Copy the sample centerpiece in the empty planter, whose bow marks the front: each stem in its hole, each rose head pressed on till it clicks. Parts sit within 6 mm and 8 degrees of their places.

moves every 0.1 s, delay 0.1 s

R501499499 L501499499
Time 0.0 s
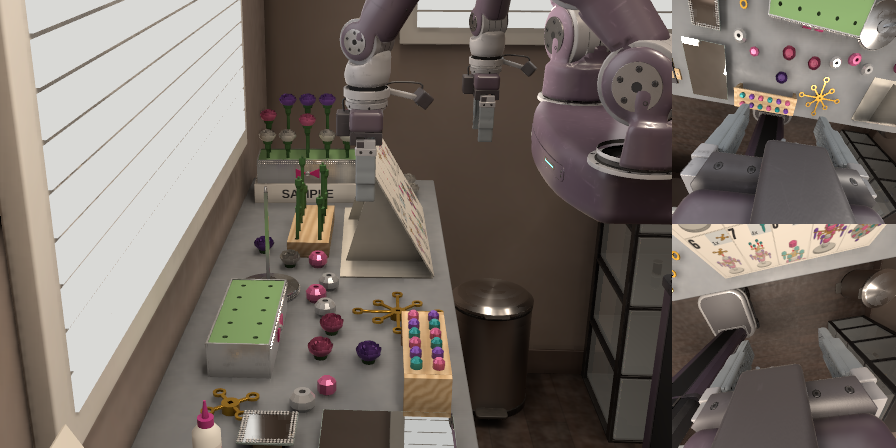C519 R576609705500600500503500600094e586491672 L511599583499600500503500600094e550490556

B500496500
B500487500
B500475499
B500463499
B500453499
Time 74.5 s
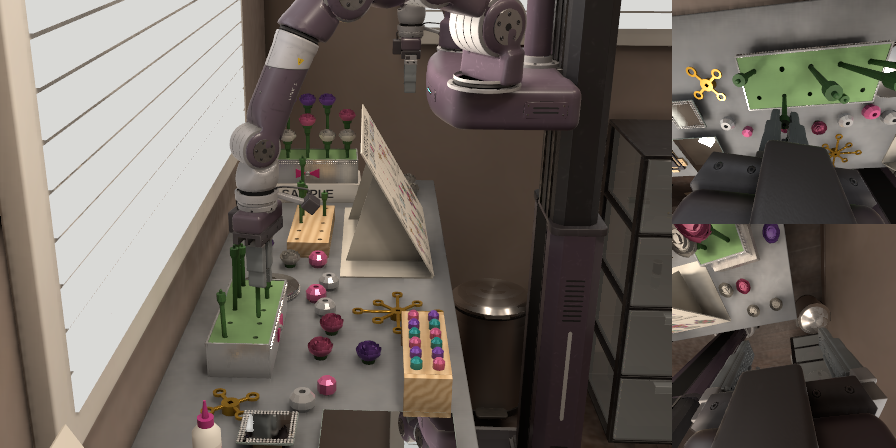C519 R546609822500600500505500600094e556491788 L468641585500600500530500595013e501526604

L501505500
L501507500
L501508500
L501505500
hold
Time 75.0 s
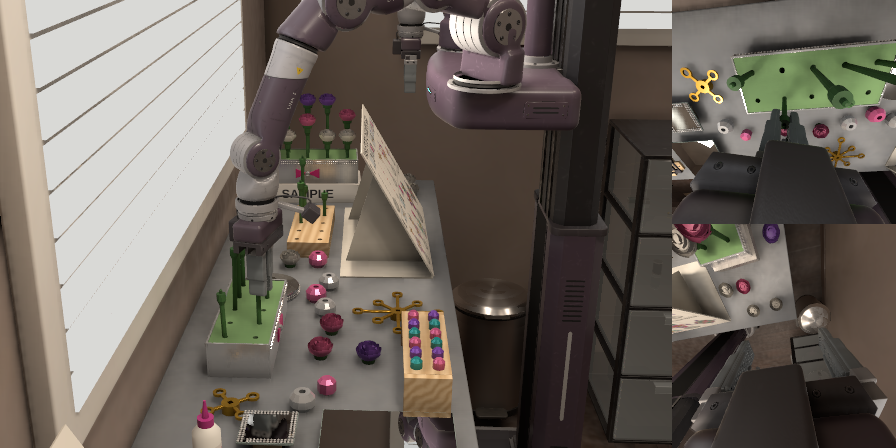C519 R546609822500600500505500600094e556491788 L468645585500600500530500595013e501529604

hold
L501506500
L501514500
L501520500
L501521499500500500500
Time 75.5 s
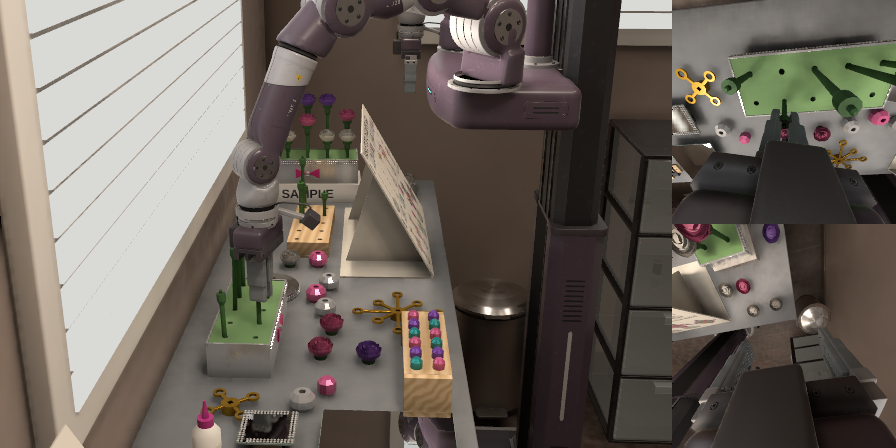C519 R546609822500600500505500600094e556491788 L468649585500600500530500595013e500534603

L501517499
L501510500500500500519
hold
L501500500
hold
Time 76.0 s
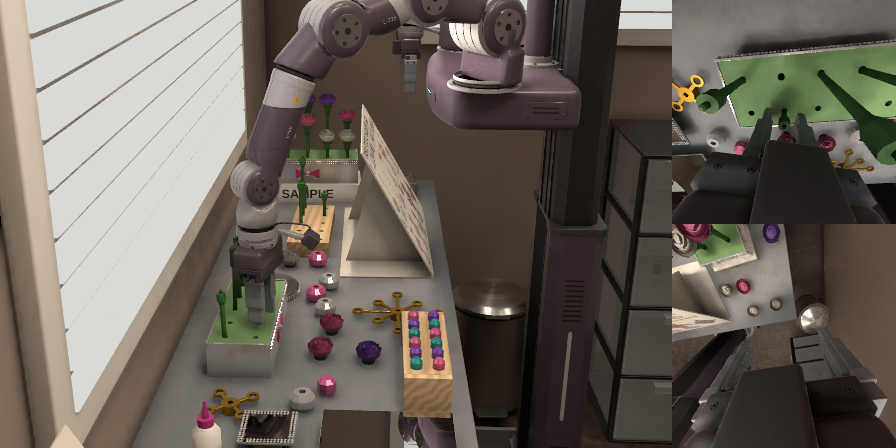C519 R546609822500600500505500600094e556491788 L468656585501600500531500595032e499539603

hold
hold
hold
hold
hold
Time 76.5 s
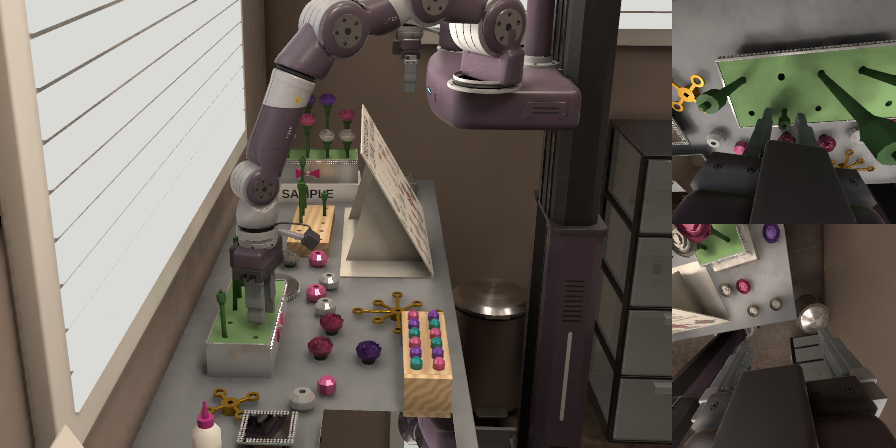C519 R546609822500600500505500600094e556491788 L468656585501600500531500595032e499539603

L501495500
L501489500
L501480500
L501473499
L501465499
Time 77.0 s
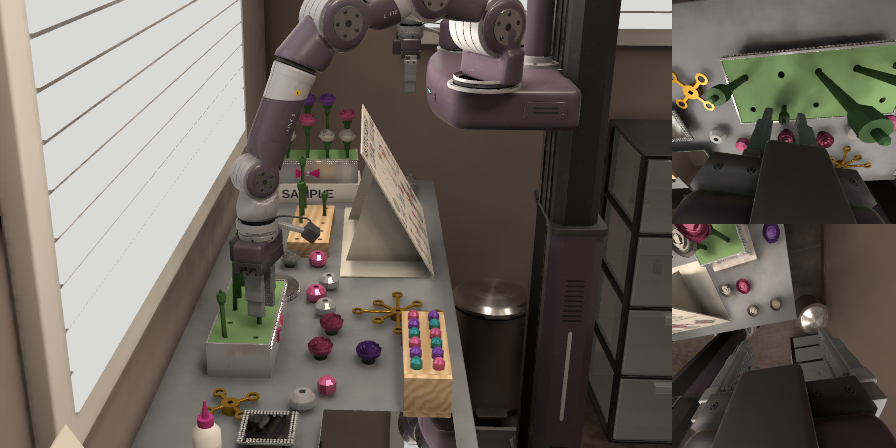C519 R546609822500600500505500600094e556491788 L468650585500600500531500595032e500532603

L501459500
L500452501
L501448504
L502449514
L504455527501501500500
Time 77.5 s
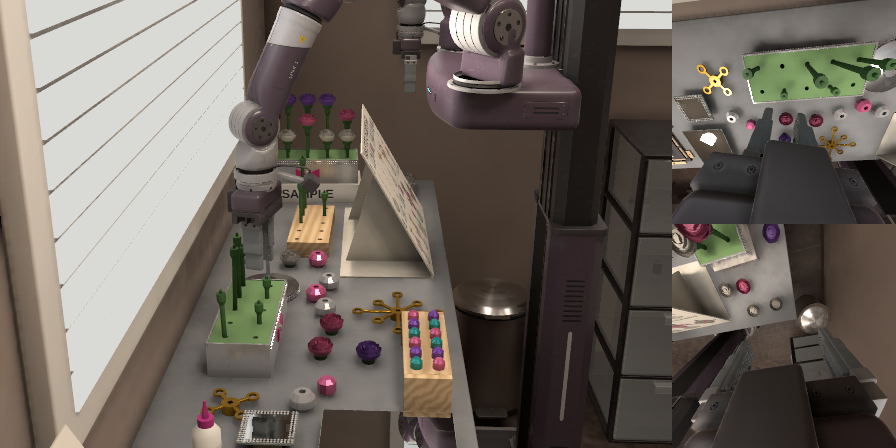C519 R546609822500600500505500600094e556491788 L468626586500600500531500595032e505511608

L505469540501502501500
L506484549501503501500
L507494554501503500500
L507499555502503501500
L507501556502503501500
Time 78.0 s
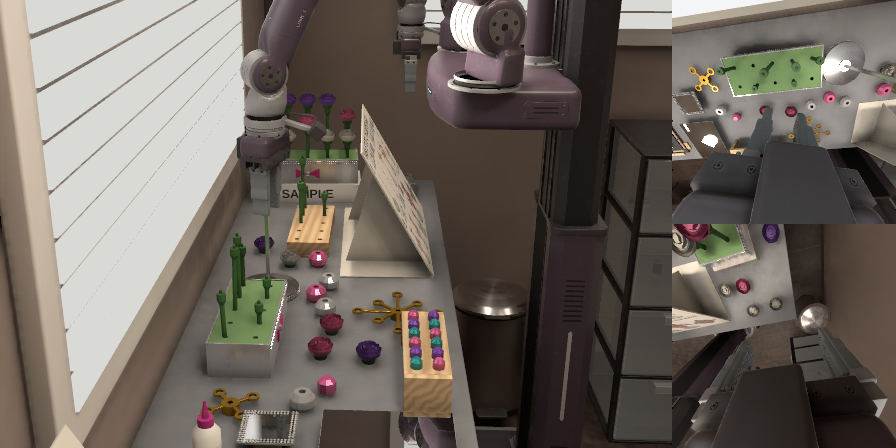C519 R546609822500600500505500600094e556491788 L470615610498600500534501594032e507499623

L507501555502503501500
L507501555501503501500
L507501555501503501500
L506501556502502501500
L506501556502502502500
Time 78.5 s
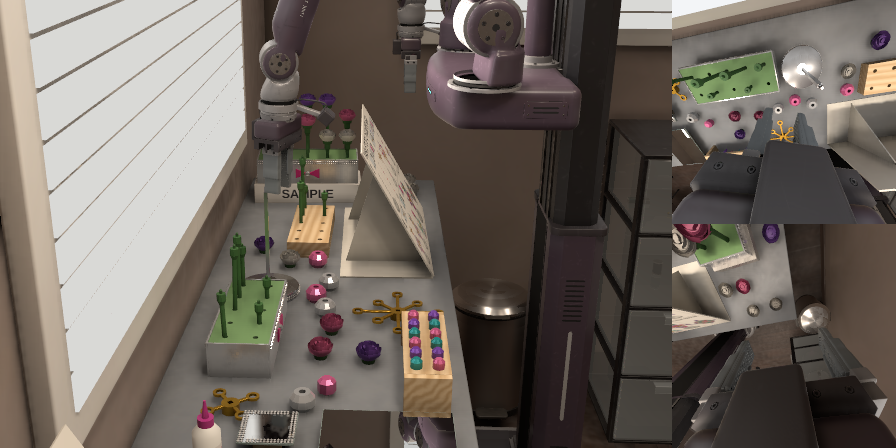C519 R546609822500600500505500600094e556491788 L473616639496600501539501592032e507497641

L506500555502503502500
L507500555502503501500
L507501555502503501500
L506501555502503502500
L506501555502503502500
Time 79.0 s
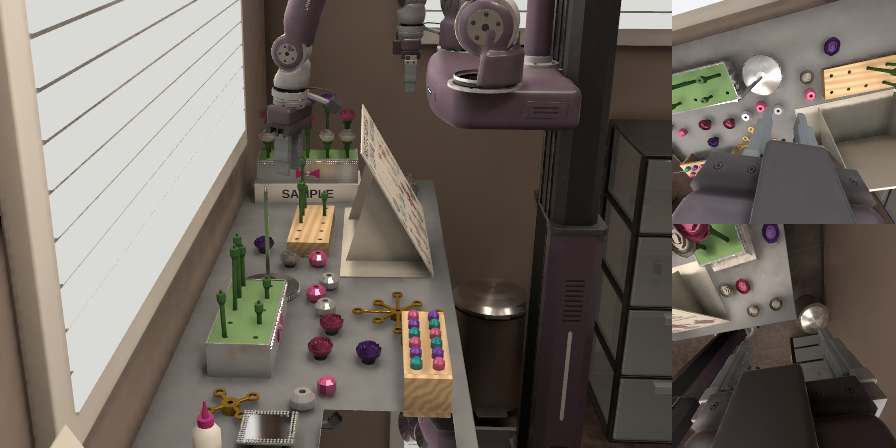C519 R546609822500600500505500600094e556491788 L476616669493600503544500590032e510497660

L506501556502503501500
L506501556502503501500
L506501556502503502500
L506501556502503502500
L507501556502503501500
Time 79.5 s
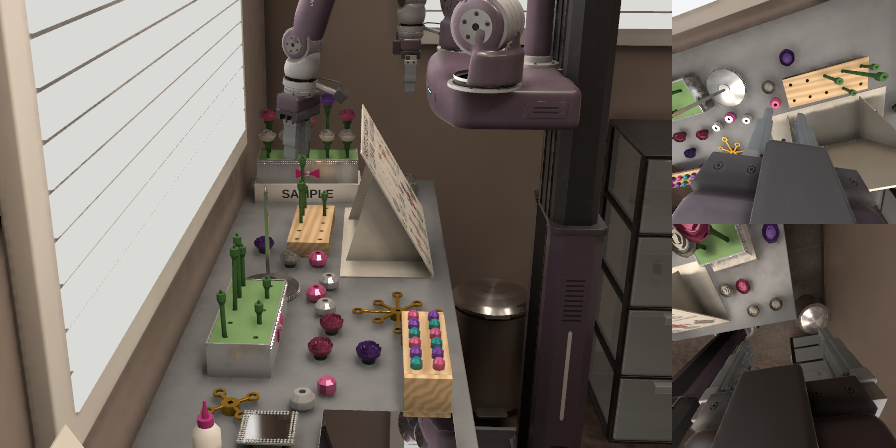C519 R546609822500600500505500600094e556491788 L478617698491599505548500588032e515501677

L506501556502503501500
L506501555502503502500
L506502550502503502500
L506504544
L504510532501502501500
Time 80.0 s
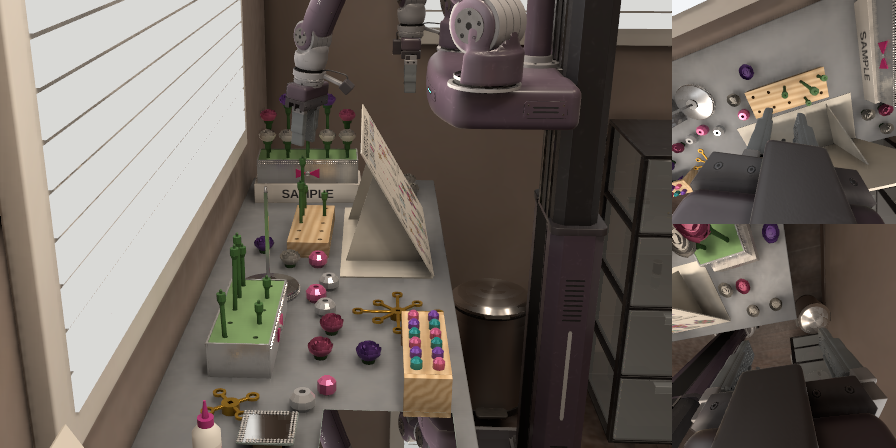C519 R546609822500600500505500600094e556491788 L481618726489599506552500585032e519509691

L503516521
L502517511
L501513504
L501507500
hold
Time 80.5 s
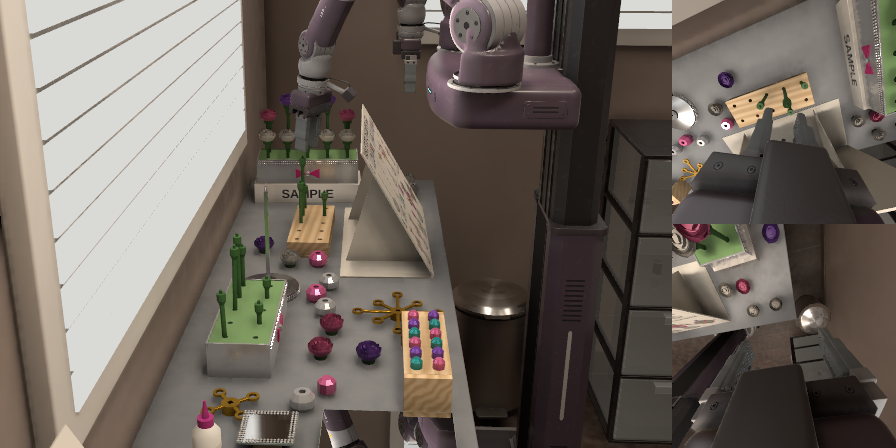C519 R546609822500600500505500600094e556491788 L482625735488599507554501584032e519516696

L501499499
hold
hold
L500506501
L498513502
L498519503
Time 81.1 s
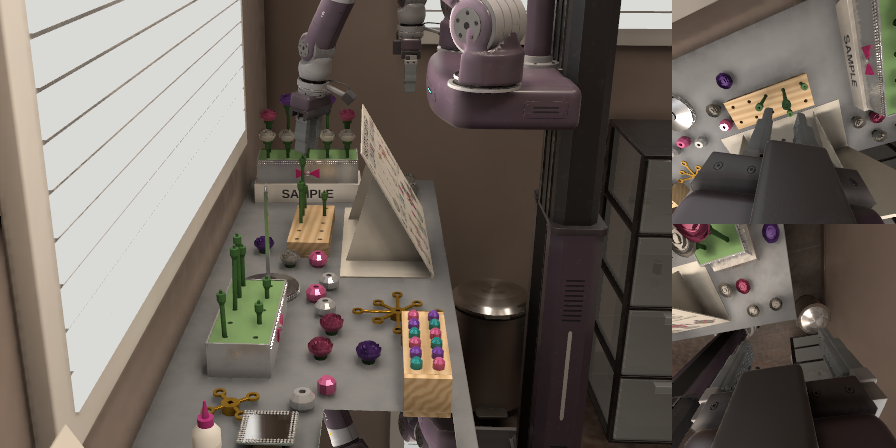C519 R546609822500600500505500600094e556491788 L481627735488599507554500584032e518519696

L497520503
L498518502
L499513500
L500506499
L501501499
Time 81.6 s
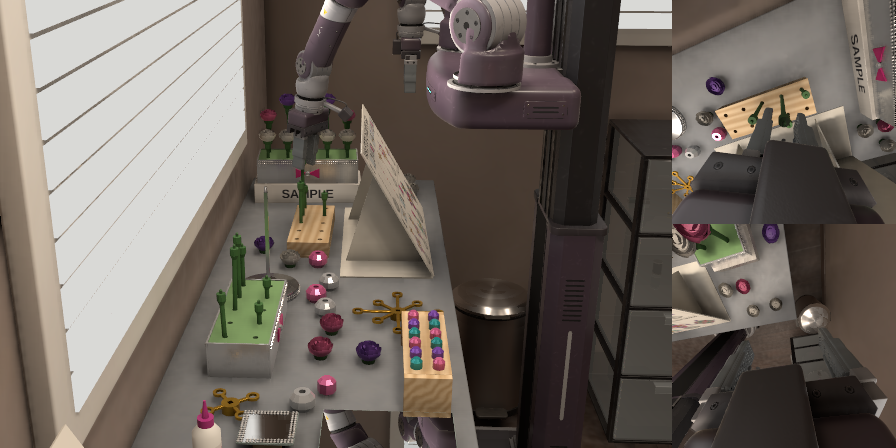C519 R546609822500600500505500600094e556491788 L480636737488599507554500584032e517527698

hold
L501499499501500500468
hold
hold
hold
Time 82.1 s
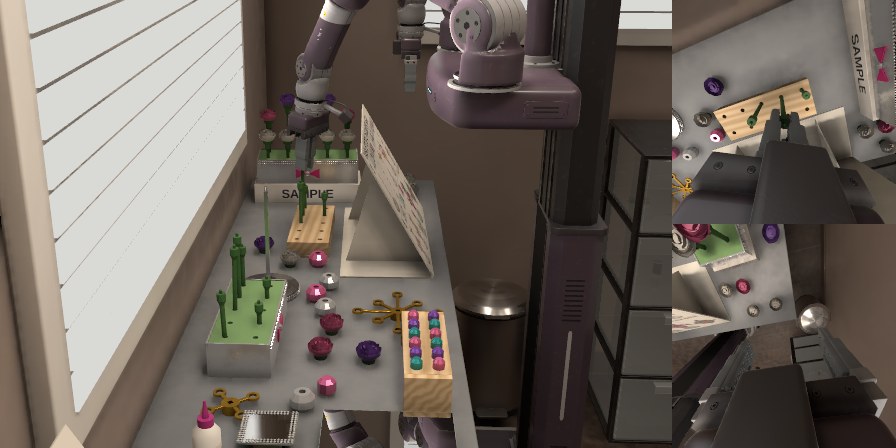C519 R546609822500600500505500600094e556491788 L480637737488599508554500584014e517527698

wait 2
L501493500
L501485500
L501475499
L501466499
L501459499
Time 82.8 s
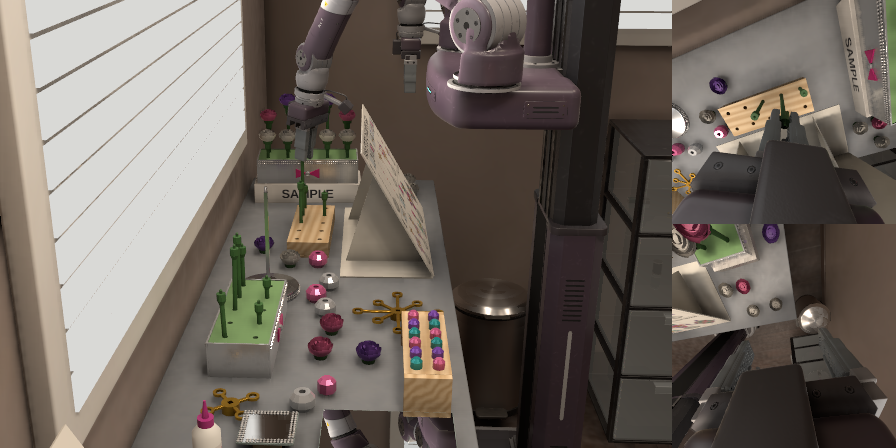C519 R546609822500600500505500600094e556491788 L480627737488599508554499584014e518519696

L501456498
L501450497
L500446494
L498446484
L496452473
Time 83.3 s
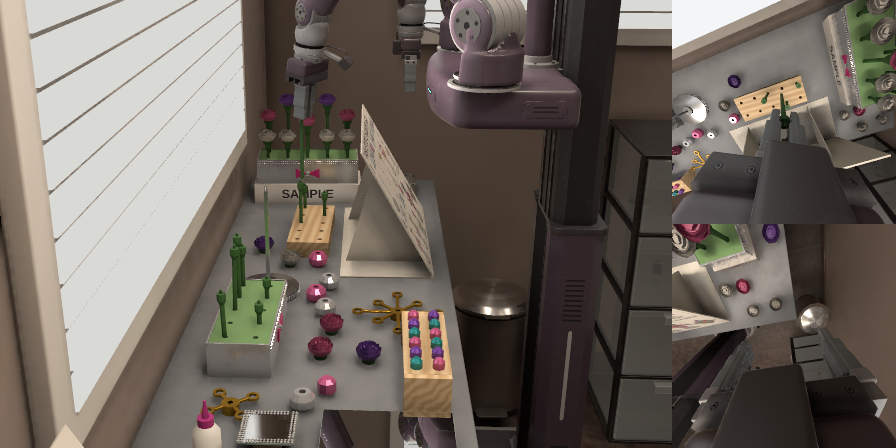C519 R546609822500600500505500600094e556491788 L480601734488599509554499584014e523500689

L493463460
L492475450
L491484444
L490489442
L490490442
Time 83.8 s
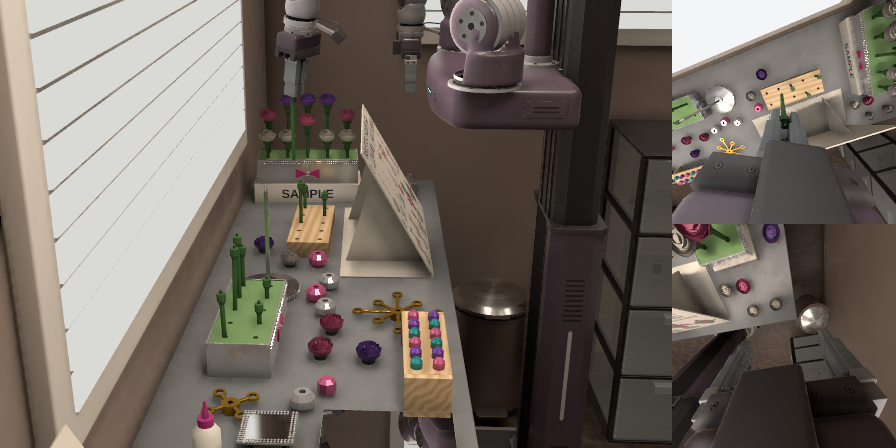C519 R546609822500600500505500600094e556491788 L475588709488599509554499584014e524486672

L491490442
L491490442
L491491442
L490491442
L490491442
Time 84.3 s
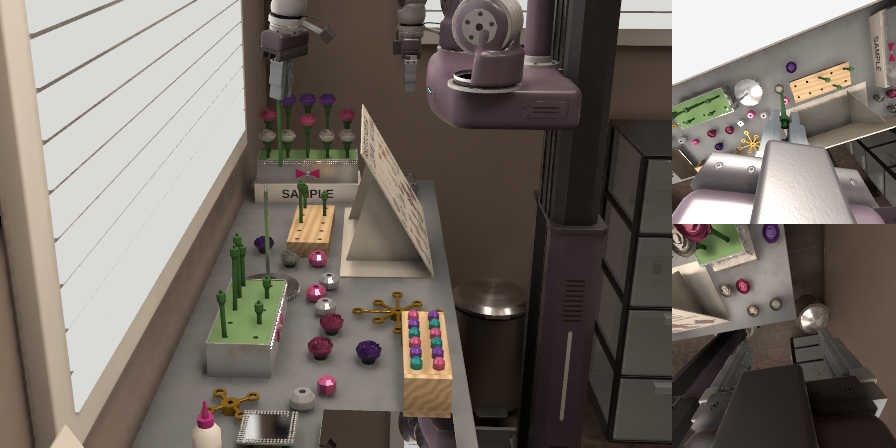C519 R546609822500600500505500600094e556491788 L470584680488599509554499584014e525480656

L490491443
L491491442
L491491442
L490491442
L490491442
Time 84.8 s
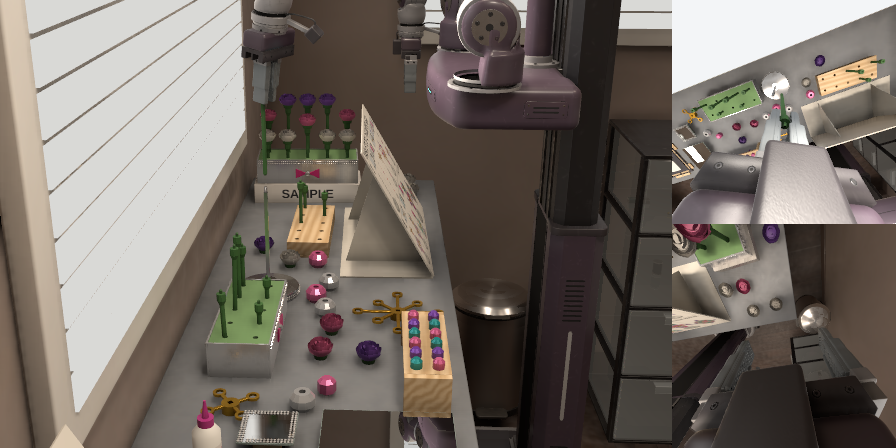C519 R546609822500600500505500600094e556491788 L465579650488599508554499584014e525478643

L490491442
L490490442
L490491442
L490491442
L490491442
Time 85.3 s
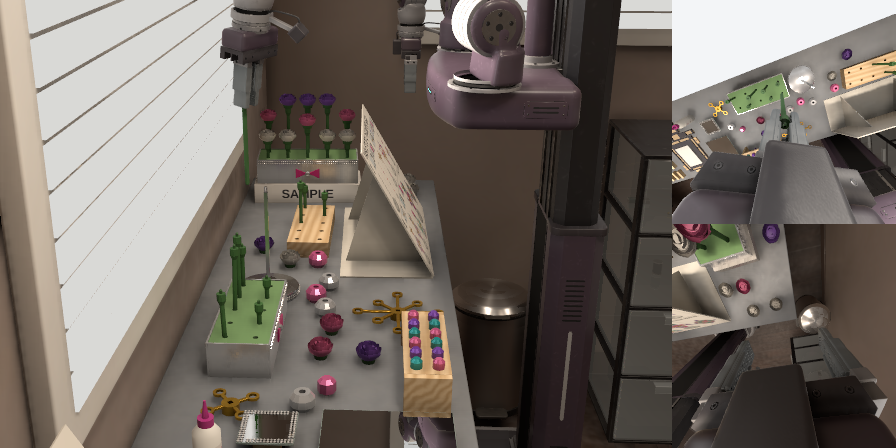C519 R546609822500600500505500600094e556491789 L459574620488599508554500584014e522480630

L490492442499500502500
L490494442498500504500
L490505444497500505500
L491519449
L494536465499499500500
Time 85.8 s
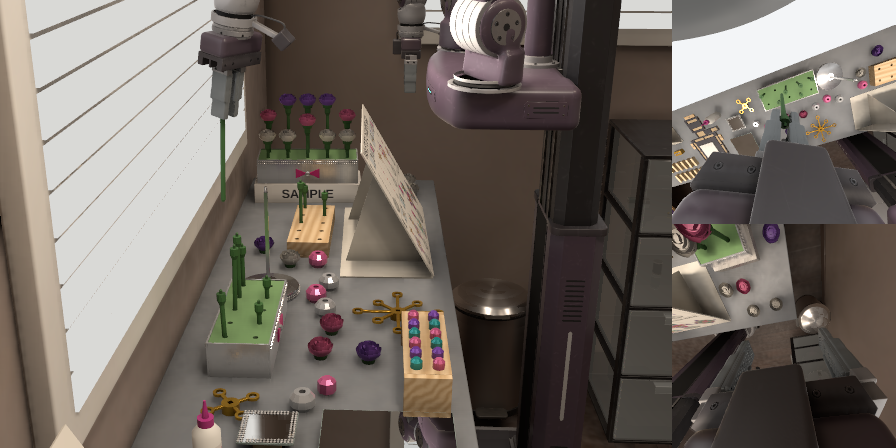C519 R546609822500600500505500600094e556491789 L454575592484598506554504584014e518487616

L498549480501499497500
L500556492501500497500
L502557498501500498500
L503553500500500499500
L503548500
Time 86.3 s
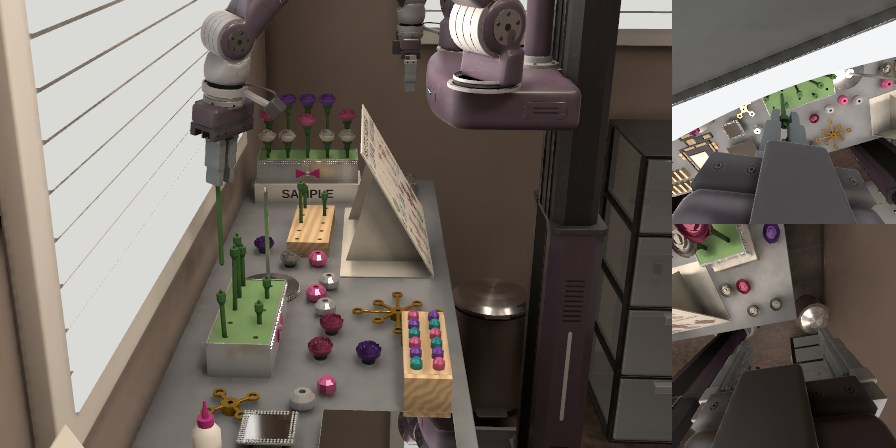C519 R546609822500600500505500600094e556491788 L453602587489599508554499584014e508503609

L502540499
L501532499
L501523500
L502516500
L502508500
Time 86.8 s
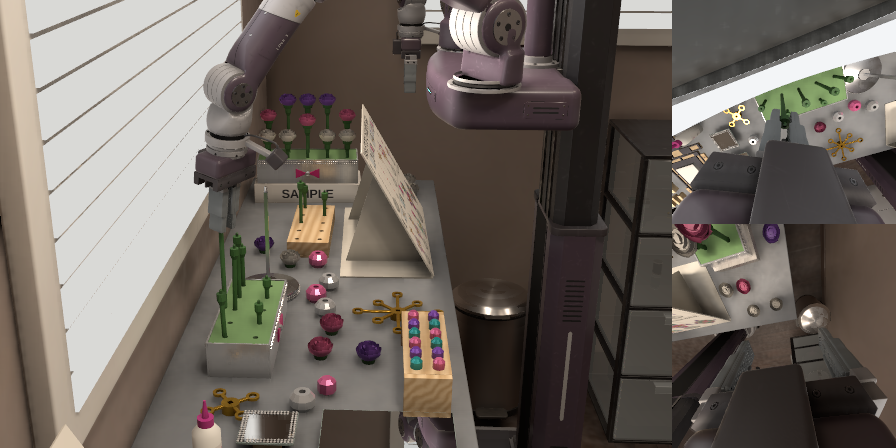C519 R546609822500600500505500600094e556491788 L453618587488599507554500584014e504513607

hold
hold
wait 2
L504502498
L507505497
L507506498
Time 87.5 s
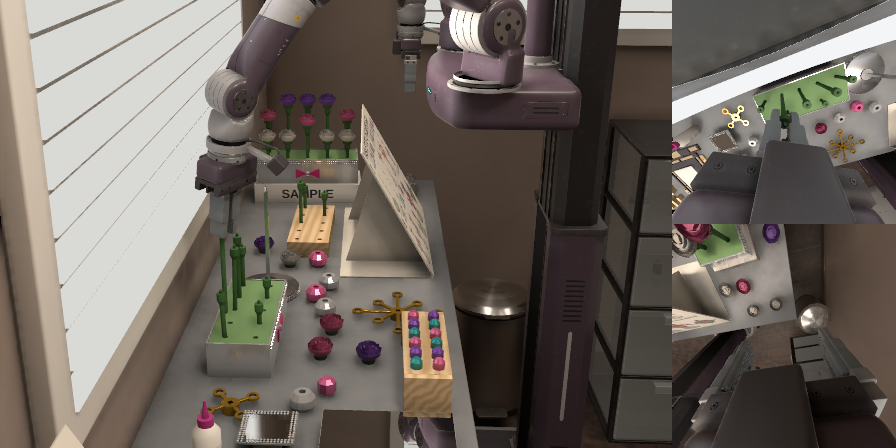C519 R546609822500600500505500600094e556491789 L454620587488599507554500584014e504514606

L503505499
L501505500
L500506500
L501507500
L501508499
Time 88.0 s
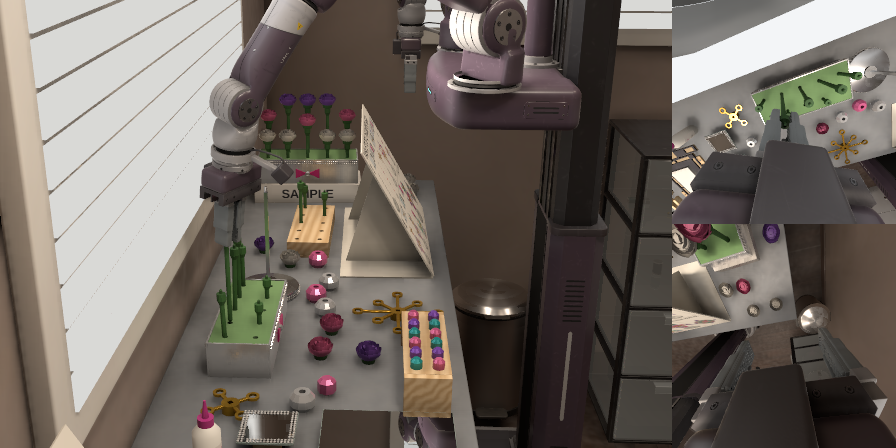C519 R546609822500600500505500600094e556491788 L455623586488599507554500584014e503516606

L501505499
hold
L501499500
hold
L501500500
L500506499501500499500
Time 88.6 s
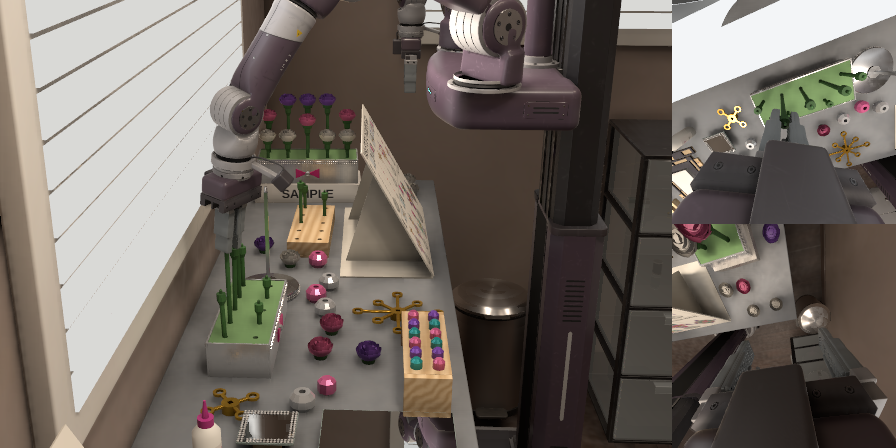C519 R546609822500600500505500600094e556491788 L455625586488599507554500584014e503518605

L499513498501500498500
L499519499
L500521499
L501517500
L502510500500500500518
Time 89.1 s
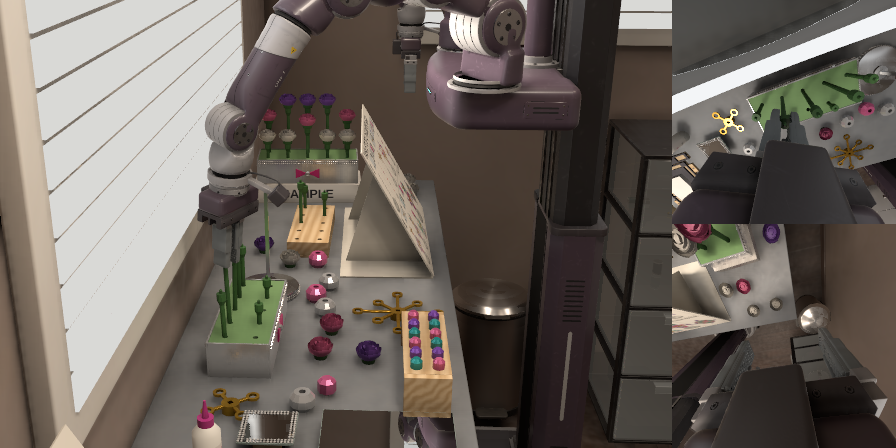C519 R546609822500600500505500600094e556491788 L454634586491599508554498584014e501526604

L501504500
hold
hold
hold
hold
L502494499
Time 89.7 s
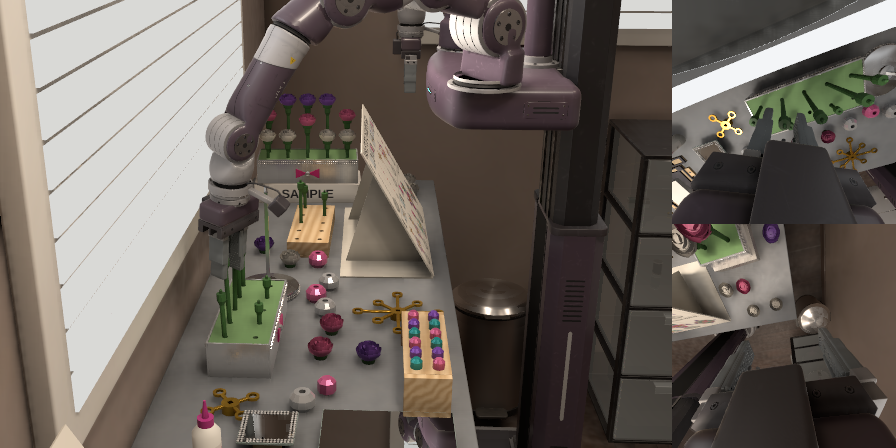C519 R546609822500600500505500600094e556491788 L454636586491599508554498584032e500527604

L502488498
L503480498
L503473498
L503466501
L503460506500501500500
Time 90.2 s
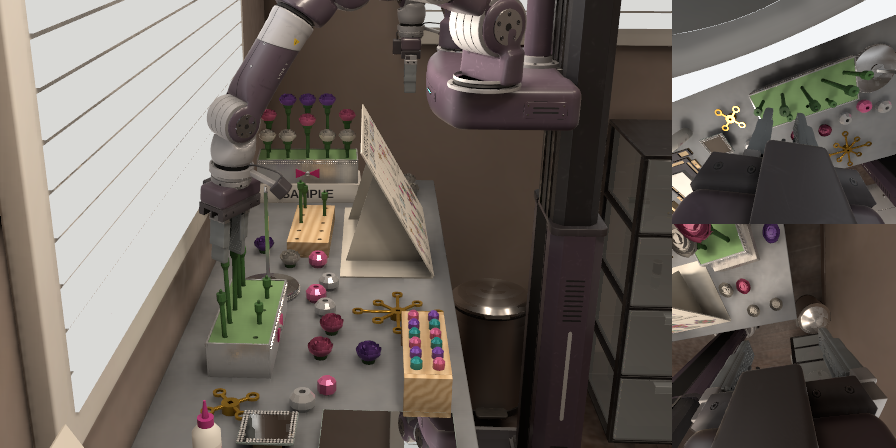C519 R546609822500600500505500600094e556491788 L455624585490599508554498584032e503518605

L506459519500503500500
L510463533500505499500
L513477545500507499500
L514491552499508499500
L515500555499509499500
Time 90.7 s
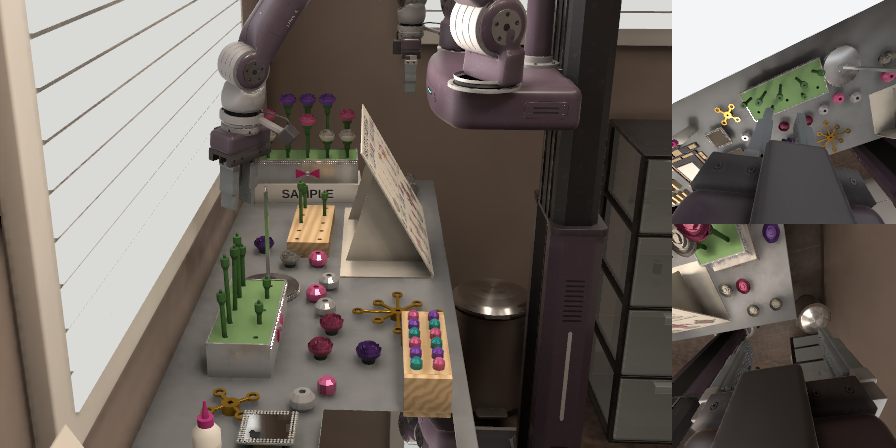C519 R546609822500600500505500600094e556491788 L460610604491599507561500579032e507501617

L516503555499509499500
L516504555500509499500
L516504555500508499500
L516504555500508499500
L516504555499509499500
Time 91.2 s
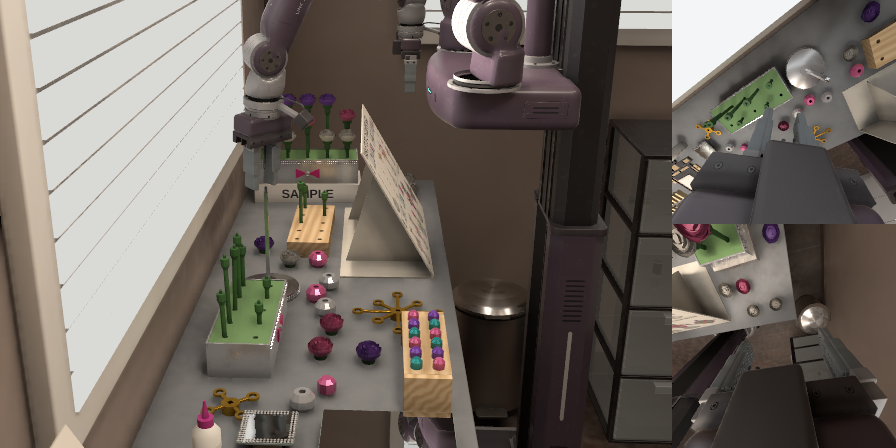C519 R546609822500600500505500600094e556491788 L467612633493600506573501569032e508496634

L516504555499509499500
L516504555500509499500
L515503554500508499500
L515504554500508499500
L515504555500509499500
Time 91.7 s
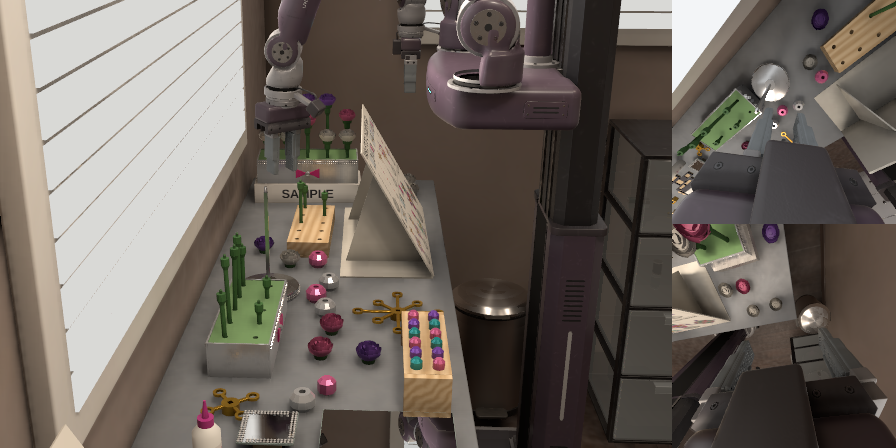C519 R546609822500600500505500600094e556491788 L474614662496600504582501557032e510496653

L515504555500509499500
L515504554500509499500
L515504554500509499500
L515503555500508499500
L516504555500508499500
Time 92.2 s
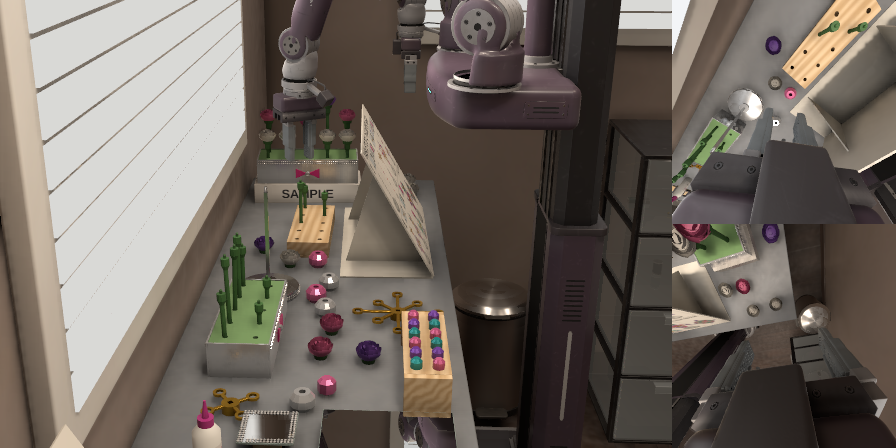C519 R546609822500600500505500600094e556491788 L481617692498600503590501543032e514500672

L515504555500509500500
L515504555500509500500
L515505555500509499500
L515508554500508499500
L514518550500507499500
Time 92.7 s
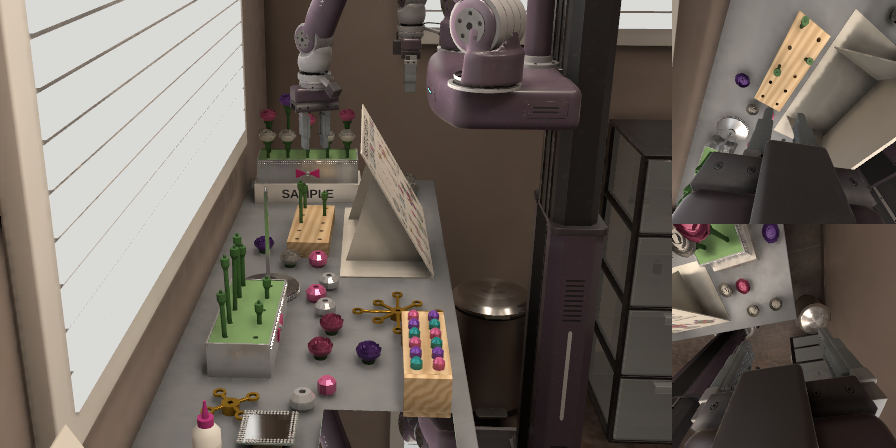C519 R546609822500600500505500600094e556491788 L488619721499600501596500529032e519508689

L512529543500507500500
L509537529500505500500
L505540516501503500500
L503538506
L502531501
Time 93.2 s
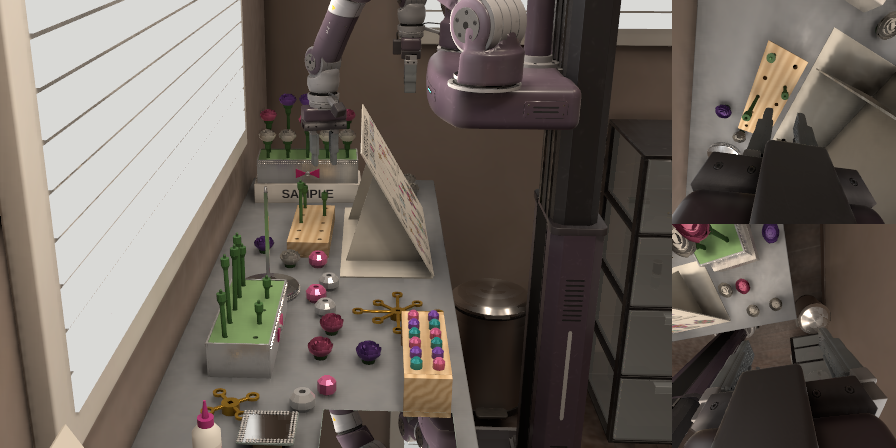C519 R546609822500600500505500600094e556491788 L492638735500600499598500522032e520527700

L501523500
L501515500
L501507500
L501502499
hold
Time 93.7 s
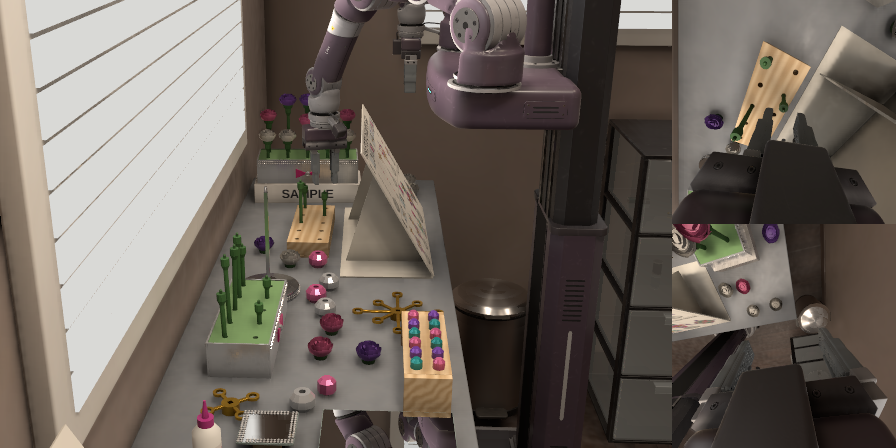C519 R546609822500600500505500600094e556491788 L492645735500600500598500522032e519533701

hold
hold
L500506498
L500513497
L500519497
L500521497
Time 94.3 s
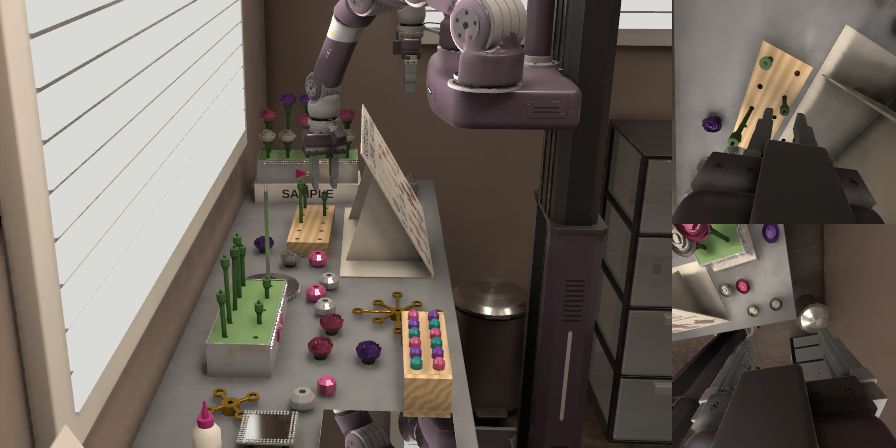C519 R546609822500600500505500600094e556491788 L492650734500600500598500522032e518537701

L501518498
L501514498
L501507499
hold
hold
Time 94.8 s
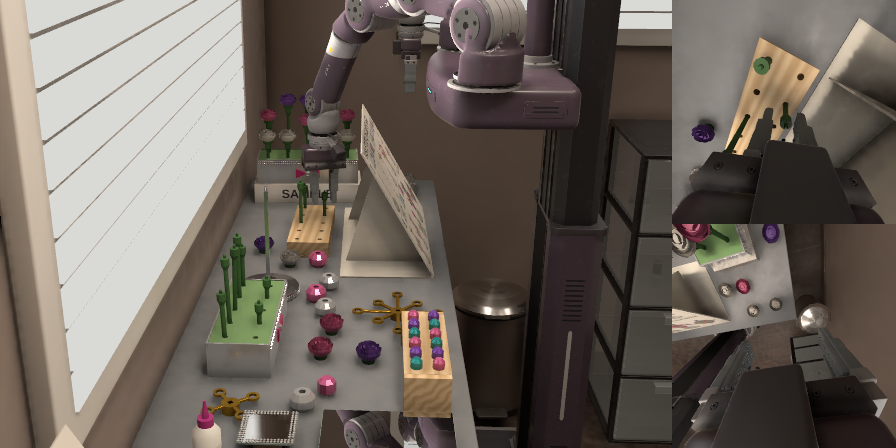C519 R546609822500600500505500600094e556491788 L492656734500600500598500522032e518543701

L501499499500500500468
hold
hold
hold
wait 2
L501493499
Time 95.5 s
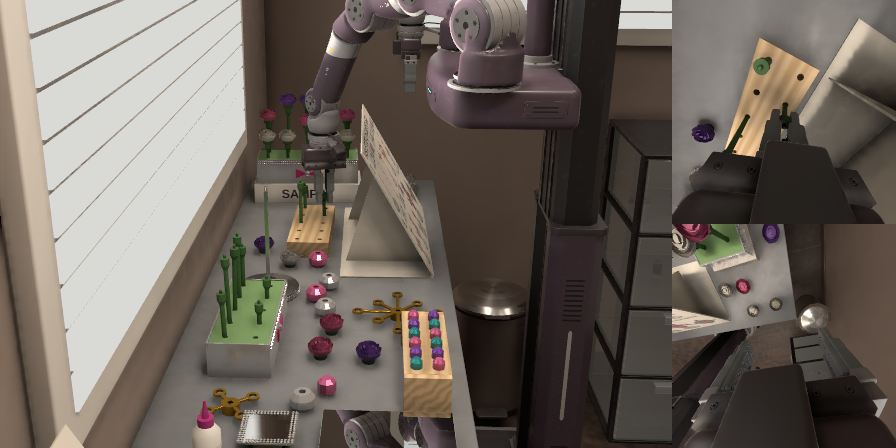C519 R546609822500600500505500600094e556491788 L492656734500600500598500522013e518543701

L501485499
L501475499
L501468497
L498466489500496500500
L496470477500492500500
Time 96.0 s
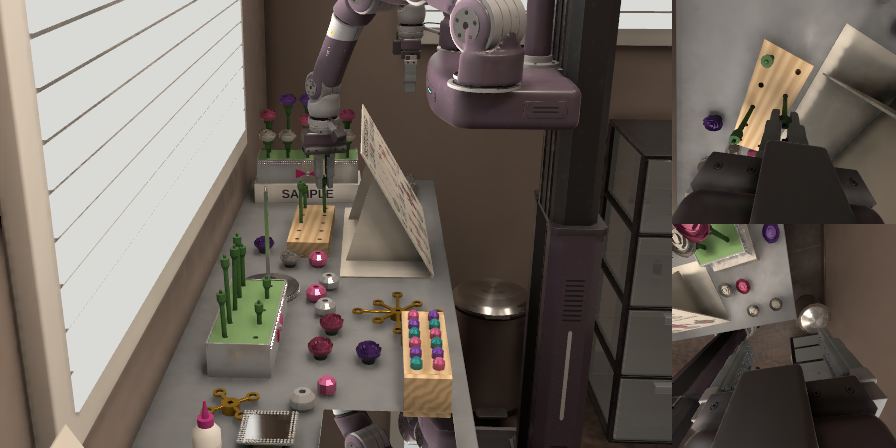C519 R546609822500600500505500600094e556491788 L491644732499600501597500523013e518531699

L493475463499488499500
L490478453499485499500
L489479449499483500500
L490480448499482500500
L490480448499482500500
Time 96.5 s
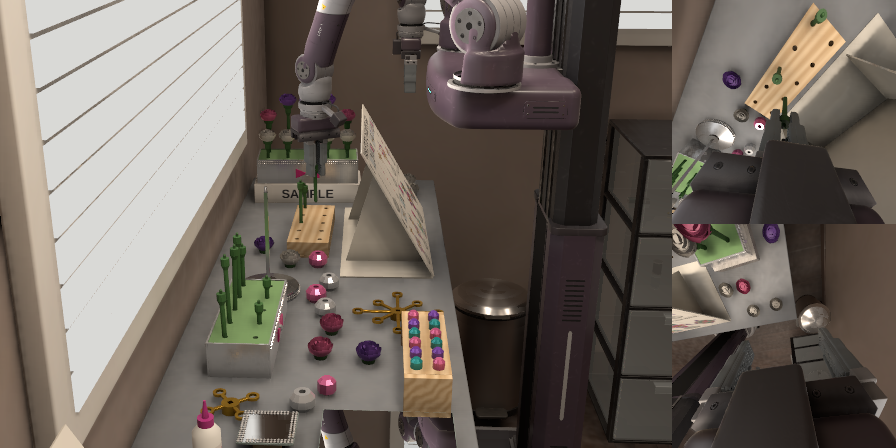C519 R546609822500600500505500600094e556491788 L486632710500600501587500548013e513515686

L489480448499483500500
L489479449499483500500
L490480448499482499500
L490480448499483499500
L489480448499483500500
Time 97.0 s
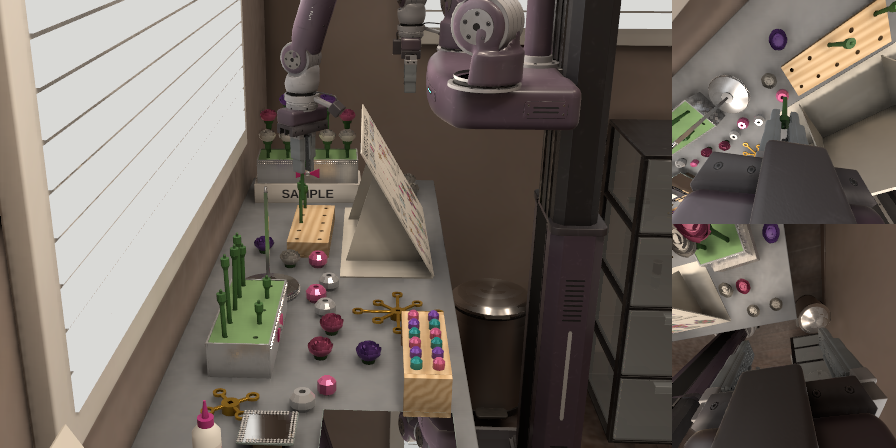C519 R546609822500600500505500600094e556491788 L481622683500600501568499573013e510503668

L489480448499482500500
L489480449499482500500
L489480449499483500500
L489480449499483500500
L490480448499482500500
